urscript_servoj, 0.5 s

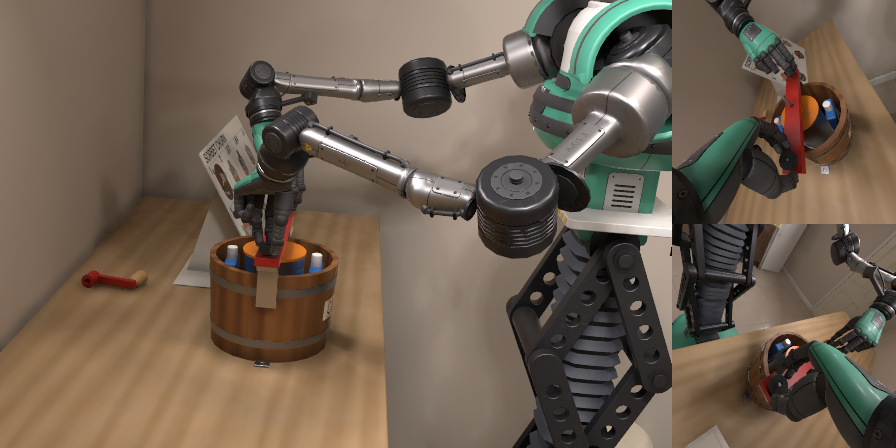R joints 61 22 -53 56 91 -98 -95, 506 -122 213, 0 0 -100, -53 85 0, 30, tips 15 24 124, 24 69 125, 6 70 125, -10 40 66, -21 39 60. L joints 45 40 -47 90 77 -67 -35, 504 124 212, 0 -1 -100, -39 92 -1, 36, tips 15 -22 124, 24 -73 126, 6 -72 125, -10 -40 66, -21 -39 59. Torso joints 443. Base. Camera 396 1422 645, 1 -96 -29, -100 -3 8
servoj([1.0576, 0.3907, -0.9203, 0.9742, 1.5829, -1.7060, -1.6537]) # right
rq_move(174) # right
set_thumb([0.015, 0.024, 0.124]) # right
set_index([0.024, 0.069, 0.125]) # right
set_middle([0.006, 0.070, 0.125]) # right
set_ring([-0.010, 0.040, 0.066]) # right
set_little([-0.021, 0.039, 0.060]) # right
servoj([0.7846, 0.6939, -0.8170, 1.5674, 1.3487, -1.1755, -0.6151]) # left
rq_move(160) # left
set_thumb([0.015, -0.022, 0.124]) # left
set_index([0.024, -0.073, 0.126]) # left
set_middle([0.006, -0.072, 0.125]) # left
set_ring([-0.010, -0.040, 0.066]) # left
set_little([-0.021, -0.039, 0.059]) # left
set_torso([0.443])
set_base([0.000, 0.000, 0.0000])

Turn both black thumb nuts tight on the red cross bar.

servoj([0.9092, 0.5472, -0.8338, 1.2803, 1.5275, -1.4524, -1.1823]) # right
rq_move(227) # right
set_thumb([0.016, 0.035, 0.122]) # right
set_index([0.023, 0.062, 0.124]) # right
set_middle([0.006, 0.065, 0.124]) # right
set_ring([-0.010, 0.040, 0.064]) # right
set_little([-0.021, 0.039, 0.058]) # right
servoj([0.7848, 0.6937, -0.8175, 1.5688, 1.3474, -1.1757, -0.6132]) # left
set_thumb([0.016, -0.022, 0.124]) # left
set_ring([-0.010, -0.040, 0.065]) # left
set_little([-0.022, -0.040, 0.059]) # left
set_base([0.000, 0.000, 0.0003])
